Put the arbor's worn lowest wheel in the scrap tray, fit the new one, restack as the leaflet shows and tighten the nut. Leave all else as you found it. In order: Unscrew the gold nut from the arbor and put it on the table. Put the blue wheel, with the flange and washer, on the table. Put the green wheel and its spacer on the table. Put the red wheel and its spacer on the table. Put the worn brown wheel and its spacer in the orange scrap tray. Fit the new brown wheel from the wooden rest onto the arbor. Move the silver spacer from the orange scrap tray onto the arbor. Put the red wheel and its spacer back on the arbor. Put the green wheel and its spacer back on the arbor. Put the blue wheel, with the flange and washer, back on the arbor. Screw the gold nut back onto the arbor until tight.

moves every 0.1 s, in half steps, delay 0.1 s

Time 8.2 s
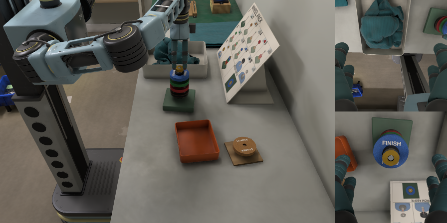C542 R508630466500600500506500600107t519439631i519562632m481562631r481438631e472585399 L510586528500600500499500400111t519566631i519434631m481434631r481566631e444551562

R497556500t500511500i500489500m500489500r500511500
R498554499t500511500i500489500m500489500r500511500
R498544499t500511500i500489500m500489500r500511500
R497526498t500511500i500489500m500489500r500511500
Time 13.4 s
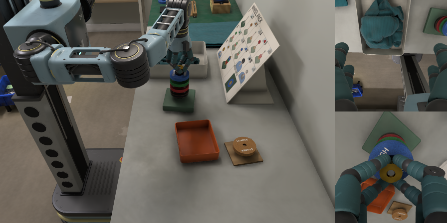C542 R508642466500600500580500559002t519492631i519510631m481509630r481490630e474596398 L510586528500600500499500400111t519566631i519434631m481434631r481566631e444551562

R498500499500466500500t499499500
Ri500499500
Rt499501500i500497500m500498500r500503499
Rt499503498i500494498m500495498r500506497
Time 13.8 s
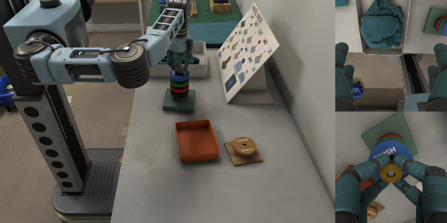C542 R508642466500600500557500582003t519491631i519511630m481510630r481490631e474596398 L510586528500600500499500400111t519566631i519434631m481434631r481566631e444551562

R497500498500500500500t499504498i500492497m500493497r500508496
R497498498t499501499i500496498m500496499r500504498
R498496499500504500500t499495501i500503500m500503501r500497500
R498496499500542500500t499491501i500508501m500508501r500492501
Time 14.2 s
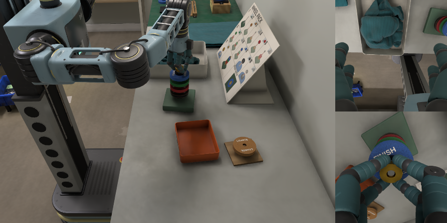C542 R508642466500600500557500582002t519491630i519510630m481509630r481491630e474596398 L510586528500600500499500400111t519566631i519434631m481434631r481566631e444551562

R497496498500586500500t500491501i500509501m500509501r500491501
R497498498500620500500t500492501i500508501m500509501r500492501
R498498499500634500500t500497500m500505500
R498498499500640500500i500501500m500501500r500498500e500494503
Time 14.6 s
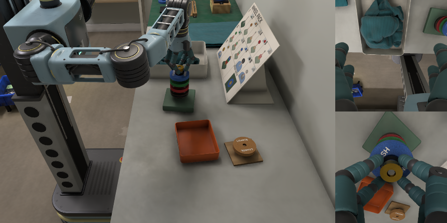C542 R508641466500600500589500545020t519481631i519518631m481518631r481482631e474596398 L510586528500600500499500400111t519566631i519434631m481434631r481566631e444551562

R497498500500640500500t500501500r500500499
R497498500501640498500r500501500
R497500498501640498500r500501500
R497500498500640500500
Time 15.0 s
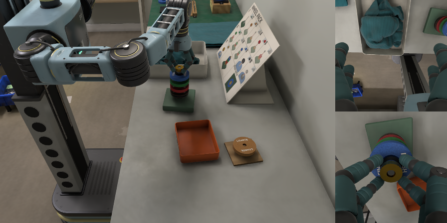C542 R508641466500600500594500465021t519482631i519519631m481518631r481481631e474595398 L510586528500600500499500400111t519566631i519434631m481434631r481566631e444552562

R497500498500640500500
R498498499500640500500
R498498499500640500500
R498498499500640500500
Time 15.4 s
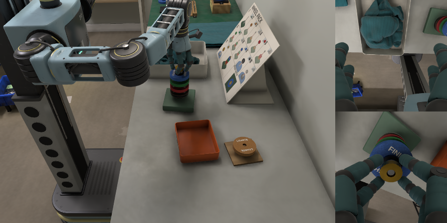C542 R508641466500600500538500407020t519482631i519519631m481518631r481482631e473595398 L510586528500600500499500400111t519566631i519434631m481434631r481566631e444552562

R498500499500640500500e500492503
R498500499500640500500
R498498499500640500500
R496498499498640499500
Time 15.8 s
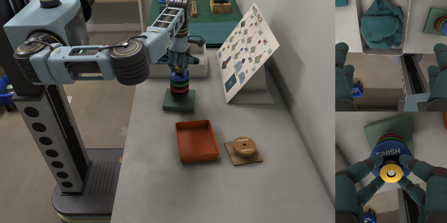C542 R508641466500600500458500409020t519482631i519519631m481518631r481482631e473594398 L510586528500600500499500400111t519566631i519434631m481434631r481566631e444551562

R496498499498640499500
R496500499500640500500
R498500499500640500500
R498500499500640500500
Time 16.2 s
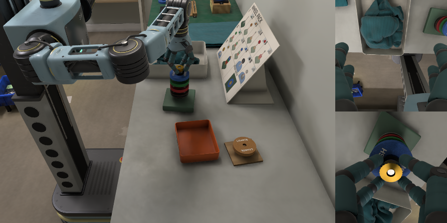C542 R507641466500600500405500470020t519482631i519519631m481518631r481482631e473593398 L510586528500600500499500400111t519566631i519434631m481434631r481566631e444551562

R498498499500640500500
R498498499500640500500
R498498499500640500500
R498498499500640500500e497486500
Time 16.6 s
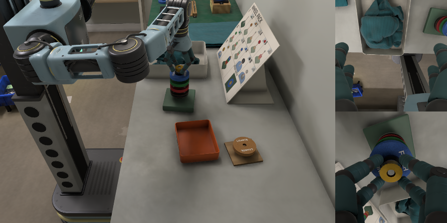C542 R508641466500600500413500550020t519482631i519519631m481518631r481482631e473592398 L510586528500600500499500400111t519566631i519434631m481434631r481566631e444551562

R498500499500640500500
R497500498500640500500
R497498498501636498500
R498498499501600498500
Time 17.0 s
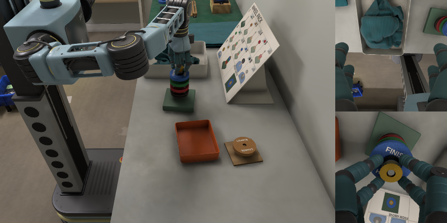C542 R508641466500600500478500598020t519482631i519519631m481518631r481482631e473590398 L510586528500600500499500400111t519566631i519434631m481434631r481566631e444552562

hold
hold
R497500498500504500500
hold
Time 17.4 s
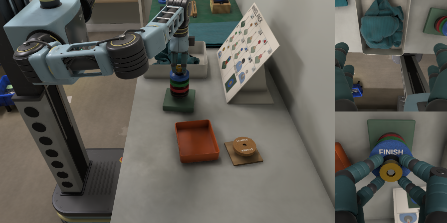C542 R508641466500600500512500599020t519482631i519519631m481518631r481482631e473589398 L510586528500600500499500400111t519566631i519434631m481434631r481566631e444552562

hold
hold
Rt500506500i500495500m500495500r500505500
hold
Rt500506500i500495500m500495500r500505500
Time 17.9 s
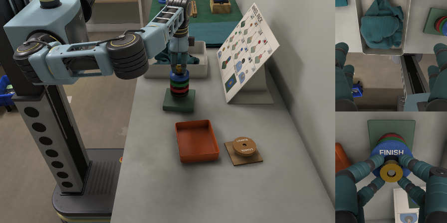C542 R508641466500600500512500599016t519484631i519517631m481516631r481484631e473589398 L510586528500600500499500400111t519566631i519434631m481434631r481566631e444552562

R497498500500492500500t500504500i500495500m500495500r500505500
R497498500500454500500t500503498i500495498m500496498r500505498
R498498499500410500500t500506497i500491496m500492496r500509496
R498498499500376500500
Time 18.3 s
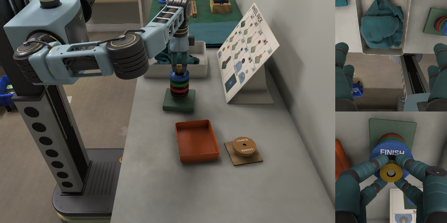C542 R508641466500600500498500600007t519490631i519513631m481511631r481488631e473589398 L510586528500600500499500400111t519566631i519434631m481434631r481566631e444552562

R498498499500364500500t500506498i500490496m500491497r500510496
R498498499500360500500t500506498i500490496m500491497r500510496
R498496499500360500500t499506498i500489496m500490496r500511496
R498496499500360500500t499506498r500510496
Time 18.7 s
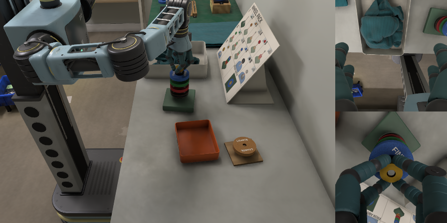C542 R508641466500600500427500569001t519493629i519509629m481508630r481492629e473591398 L510586528500600500499500400111t519566631i519434631m481434631r481566631e444552562

R497498498500360500500
R497498498500360500500
R497498498500360500500
R497498498500360500500t499504498i500491497m500492497r500508497
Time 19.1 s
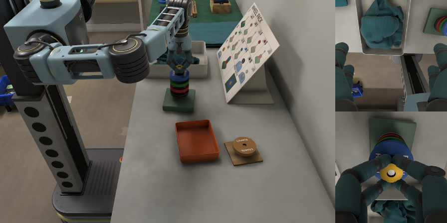C542 R508641466499600500400499493000t519493630i519509630m481508629r481492630e473592398 L510586528500600500499500400111t519566631i519434631m481434631r481566631e444552562

R497498498501358498500i500492497m500493497r500507497
R498498499501358498500i500493497
R498498499500360500500t499503499m500494498r500506498
R498498499500360500500i500494498m500495498
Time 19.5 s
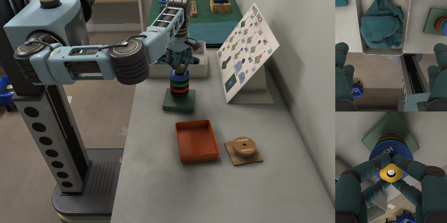C542 R508641466500600500438500422000t519493630i519509630m481508630r481492630e473593398 L510586528500600500499500400111t519566631i519434631m481434631r481566631e444552562

R498498499500360500500t499502499r500505498
R498498499501360498500i500495498
R498498499501360498500t499501500i500496499m500497499r500504499
R498498499500360500500r500503499
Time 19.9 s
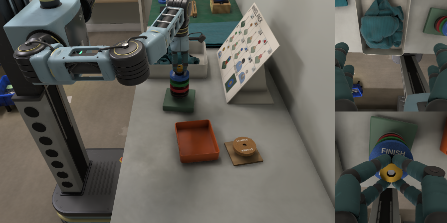C542 R508641466500600500515500401001t519492630i519509630m481508630r481492630e473594398 L510586528500600500499500400111t519566631i519434631m481434631r481566631e444552562

R498498499500360500500i500497499
R498498499500360500500t499501499m500498499r500503499
R498500499500360500500i500498499r500502499
R498500499500358500500t499500500m500499500
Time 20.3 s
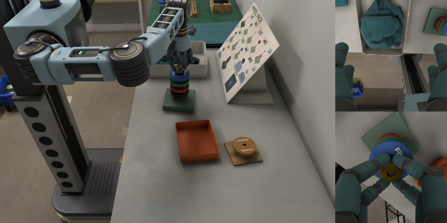C542 R508641466500600500583500444001t519492630i519509631m481509630r481491630e473595398 L510586528500600500499500400111t519566631i519434631m481434631r481566631e444552562

R498498499500358500500i500499500r500501500
R498498499500360500500t499502500i500496499m500496499r500504499
R498498499500360500500i500496498
R498500499500360500500t499501499i500497499m500498499r500503499
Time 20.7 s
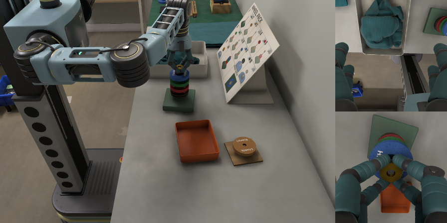C542 R508641466500600500597500524002t519491631i519509631m481508630r481491631e474595398 L510586528500600500499500400111t519566631i519434631m481434631r481566631e444552562

R497500500500366500500
R497500498500406500500i500498499r500502499
R497500498500450500500t499500500i500499500m500499500
Ri500498499
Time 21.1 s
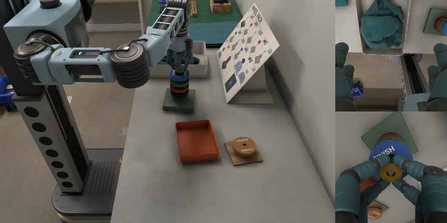C542 R508641466500600500560500580002t519491630i519510631m481509630r481491631e474596398 L510586528500600500499500400111t519566631i519434631m481434631r481566631e444552562

Rt500502500i500496499m500497499r500504499
hold
Rt500501500i500497499r500503499
Rt499500500i500498499m500498499r500502499
Rt499496500i500502500m500503500r500497500
R498500499500524500500t499492500i500507500m500507500r500492500
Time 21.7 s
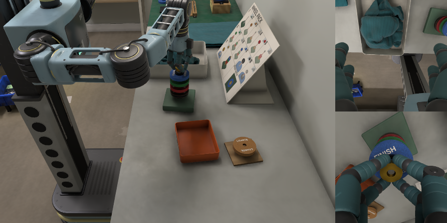C542 R508641466500600500557500582002t519492631i519510631m481509631r481491630e474596398 L510586528500600500499500400111t519566631i519434631m481434631r481566631e444552562

R498500499500568500500t499491501i500508501m500509501r500491501
R498498499500610500500t500492501i500508501m500509501r500491501
R498498499500632500500t500496500i500506500m500505500
R498498499500638500500i500502500m500502500r500498500e500490503
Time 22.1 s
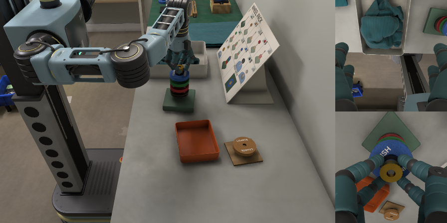C542 R508641466500600500585500552019t519482631i519517631m481517631r481483631e474596398 L510586528500600500499500400111t519566631i519434631m481434631r481566631e444552562

R497498500500640500500
R498498499500640500500t500501500i500499500
R497500498500640500500
R497500498500640500500
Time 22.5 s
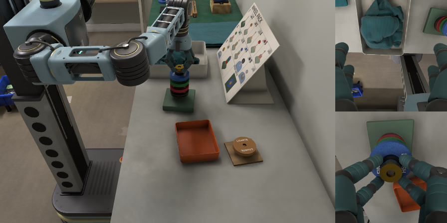C542 R508641466500600500596500473021t519482631i519519631m481519631r481482631e474595398 L510586528500600500499500400111t519566631i519434631m481434631r481566631e444551562

R497500498500640500500
R498498499500640497500
R498498499500640497500
R497498500500640500500
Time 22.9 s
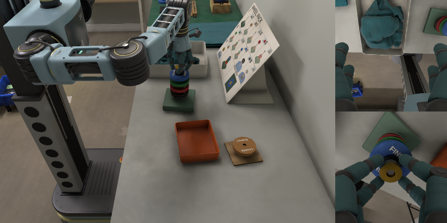C542 R508641466500600500545500411020t519482631i519518631m481519631r481482631e473594398 L510586528500600500499500400111t519566631i519434631m481434631r481566631e444551562

R496498499500640500500
R498498499500640500500
R498500499500640500500
R498500499500640500500
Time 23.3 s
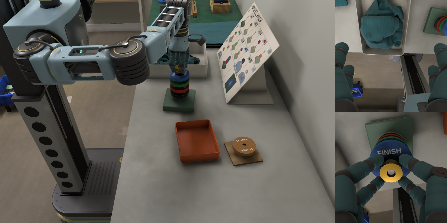C542 R508641466500600500465500406020t519482631i519518631m481519631r481482631e473594398 L510586528500600500499500400111t519566631i519434631m481434631r481566631e444551562

R497500498500640500500
R497498498500640500500
R498498499500640500500
R498498499500640500500
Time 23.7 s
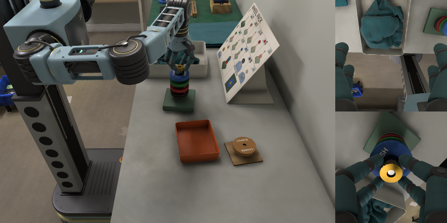C542 R508641466500600500407500462020t519482631i519518631m481519631r481482631e473593398 L510586528500600500499500400111t519566631i519434631m481434631r481566631e444551562

R497500500500640500500e499490502
R496500499500640500500
R498498499500640500500
R498498499500640500500
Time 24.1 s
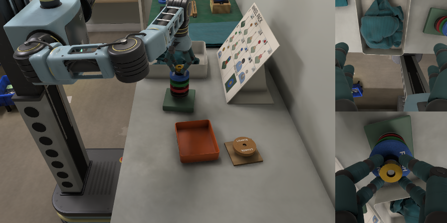C542 R508641466500600500409500543020t519482631i519518631m481519631r481482631e473592398 L510586528500600500499500400111t519566631i519434631m481434631r481566631e444552562

R498500499500640500500
R497500498500640500500
R497498498500640500500
R498498499500616500500
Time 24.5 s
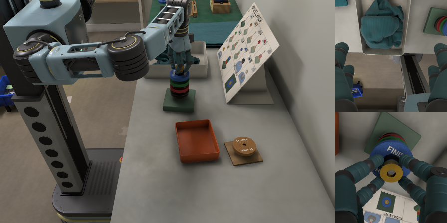C542 R508641466500600500470500595020t519482631i519518631m481519631r481482631e473590398 L510586528500600500499500400111t519566631i519434631m481434631r481566631e444552562

R498498499500572500500
hold
hold
hold
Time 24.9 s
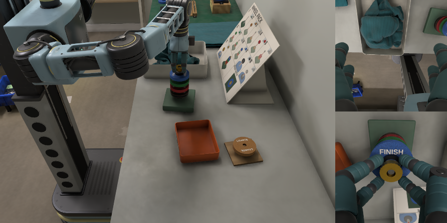C542 R508641466500600499511501599020t519482631i519518631m481519631r481482631e473590398 L510586528500600500499500400111t519566631i519434631m481434631r481566631e444552562

hold
Rt500505500i500495500m500495500r500505500
hold
Rt500505500i500495500m500495500r500505500
R498500499500492500500t500504500i500495500m500495500r500505500
